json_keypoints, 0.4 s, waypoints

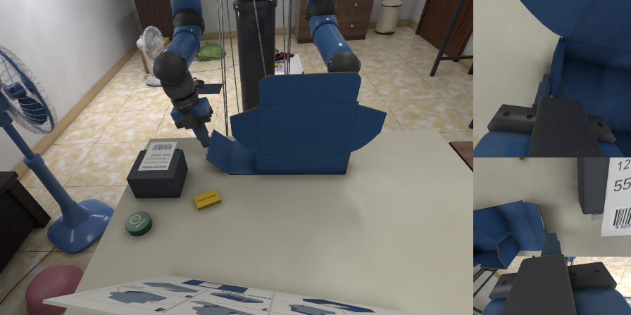R 503 -155 860, 1 22 -98, -5 -97 -22, 0. L 530 213 825, 51 -3 -86, -5 -100 0, 14. Base. Camera 1109 -7 1323, -75 -8 -65, -4 100 -8
{"right": {"points": [501.6, -181.7, 977.4, 503.1, -145.6, 862.6, 502.1, -165.1, 858.2]}, "left": {"points": [469.5, 216.4, 928.2, 529.5, 196.3, 824.9, 531.1, 230.4, 824.7]}, "base": [0.0, 0.0, 0.000]}

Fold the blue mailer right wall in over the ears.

{"right": {"points": [503.1, -173.3, 969.3, 505.9, -95.2, 873.0, 502.9, -151.8, 847.2]}, "left": {"points": [468.2, 214.7, 922.6, 528.9, 194.9, 819.7, 530.5, 227.2, 819.5]}, "base": [0.0, -0.2, 0.000]}
